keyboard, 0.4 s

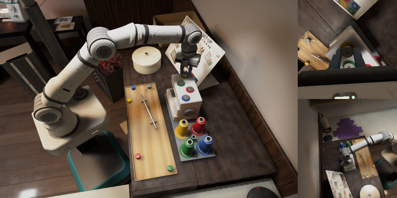R 156 676 675, 0 100 0, 89 0 -45, 29. Base. Camera 1762, -4 80 60, 100 5 0

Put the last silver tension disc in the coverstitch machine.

> f11 x5
